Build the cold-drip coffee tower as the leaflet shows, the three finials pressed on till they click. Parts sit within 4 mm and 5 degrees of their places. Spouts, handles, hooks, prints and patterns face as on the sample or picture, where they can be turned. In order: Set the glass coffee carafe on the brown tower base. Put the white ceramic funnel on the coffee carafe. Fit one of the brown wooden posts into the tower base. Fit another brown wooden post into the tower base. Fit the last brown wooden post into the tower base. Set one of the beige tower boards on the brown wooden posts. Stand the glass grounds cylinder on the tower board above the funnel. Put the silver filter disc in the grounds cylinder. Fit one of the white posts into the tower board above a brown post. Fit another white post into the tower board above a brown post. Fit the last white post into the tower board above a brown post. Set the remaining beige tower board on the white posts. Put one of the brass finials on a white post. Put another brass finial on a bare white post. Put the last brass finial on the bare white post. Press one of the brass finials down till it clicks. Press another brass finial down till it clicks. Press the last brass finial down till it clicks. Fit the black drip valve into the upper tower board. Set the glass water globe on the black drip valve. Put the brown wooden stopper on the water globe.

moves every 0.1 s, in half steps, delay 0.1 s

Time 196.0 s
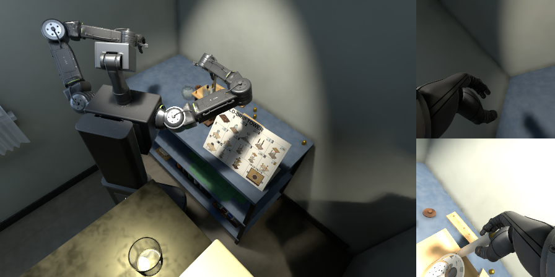C550 R515717554509599508553489584024t513520604i520556605m505557605r491535548l482535543e539670465 L413684567501595532494532406033t512483605i520438606m506438605r491466555l482467550e338636510

Rr500499503l500499503
R498498498502500500500m501501500r500500502
R498500498506500498500r500500502l500500501
R498500496510500496500l500500501
R498502496512500496500
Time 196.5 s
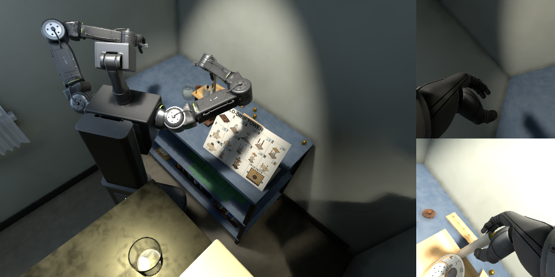C550 R515717554510599510553486584032t513517604i520562605m506562605r492534553l481533547e539670465 L413684567501595532494532406033t512483605i520438606m506438605r491466555l482467550e338636510

R498502496514500494500r500500502l501500501
R498504496514500494500l501500501
R498504496514500494500r500500502l501500501
R498502496514500494500l500500501
R498502496514498494500l500500501
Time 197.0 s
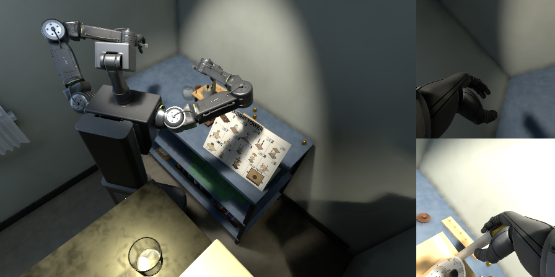C550 R515718554513597519552477582032t513517604i520562605m506562605r492534555l482533548e540672463 L413684567501595532494532406033t512483605i520438606m506438605r491466555l482467550e338636510

R498508496514498494500l500500501
R498514496
R498520498506500498500e502504500
R500522500
R500528500
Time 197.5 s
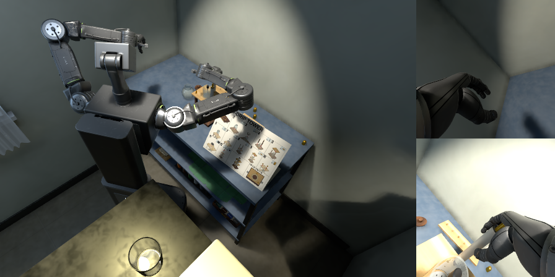C550 R515720554516595526550469581032t513517604i520562605m506562605r492534555l482533549e541674462 L413684567501595532494532406033t512483605i520438606m506438605r491466555l482467550e338636510

R502534500
R504538500
R504540500
R504532500i500500501
hold
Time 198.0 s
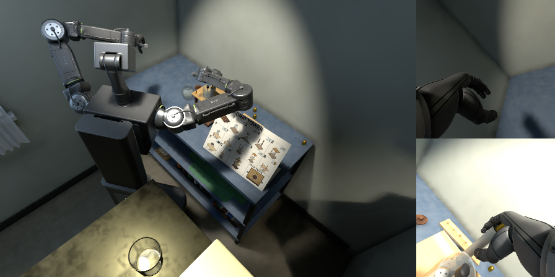C550 R515725554517595527550468580032t513517604i520562605m506562605r492534555l482533549e541675463 L413683567501595532494532406033t512483605i520438606m506438605r491466555l482467550e339636511

hold
hold
hold
Ri500499499 E492500
Rm499500500 E472501
E441501
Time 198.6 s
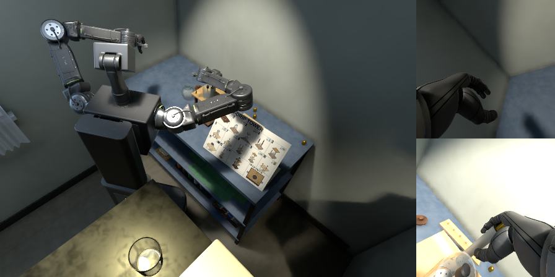C550 R515725554516595527550468580032t513517604i520561605m505562605r492534555l482533549e541676463 L413684566501595532494532406033t512483605i520438606m506438605r491466555l482467550e339636511

E407502
E378502
E359503
E351503
Ri500501500m501499499 E355503
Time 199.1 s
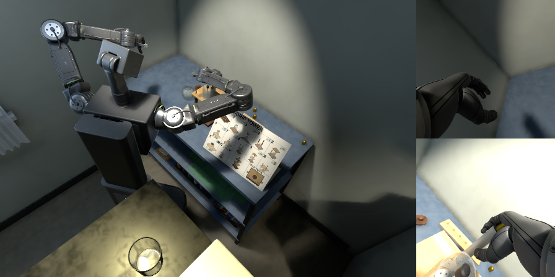C550 R515725554516595527550468580032t513517604i520561605m505562605r492534555l482533549e541676463 L413683566501595532494532406033t512483605i520438606m506438605r491466555l482467550e339636511

E371503
E398502
E434501
hold
Rm500501501
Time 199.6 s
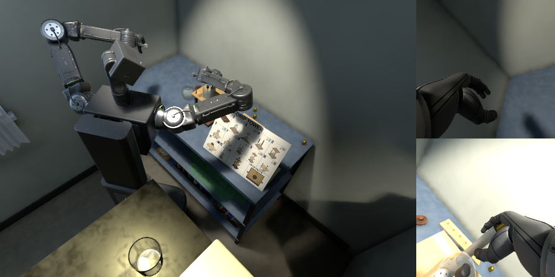C550 R515725554516595527550468580032t513517604i520562605m506561604r492534555l482533549e541676463 L413683566501595532494532406033t512483605i520438606m506438605r491466555l482467550e339636511

Ri500500501
hold
hold
Ri500499500
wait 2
R503518499i500499499
R503508499
R503496499m499500500
R503478499
